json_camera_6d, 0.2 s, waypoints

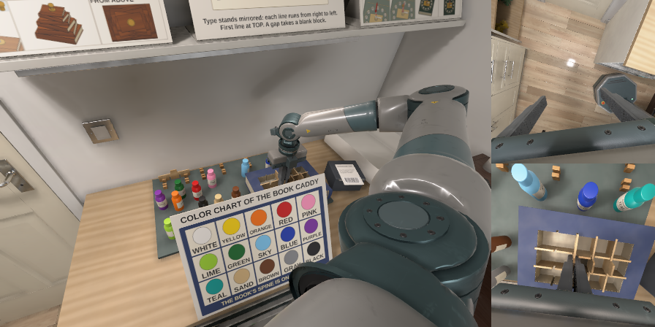R 143 79 857, 0 74 67, 94 -23 26, 3. L -656 402 94, 0 74 67, 71 -47 53, 128. Base. Head -45 42. Camera 695, 0 -74 -67
{"right": {"position": [0.143, 0.079, 0.857], "rotation": [-0.345, -0.628, 0.698, 0.939, -0.231, 0.256], "gripper": 0.003}, "left": {"position": [-0.656, 0.402, 0.094], "rotation": [-0.707, -0.473, 0.526, 0.707, -0.473, 0.526], "gripper": 0.128}, "base": [0.000, 0.000, 0.000], "head": [-0.786, 0.732]}

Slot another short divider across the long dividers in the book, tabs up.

{"right": {"position": [0.144, 0.087, 0.865], "rotation": [-0.346, -0.629, 0.696, 0.938, -0.231, 0.257], "gripper": 0.000}, "left": {"position": [-0.656, 0.402, 0.094], "rotation": [-0.707, -0.472, 0.526, 0.707, -0.473, 0.526], "gripper": 0.128}, "base": [0.000, 0.000, 0.000], "head": [-0.785, 0.732]}
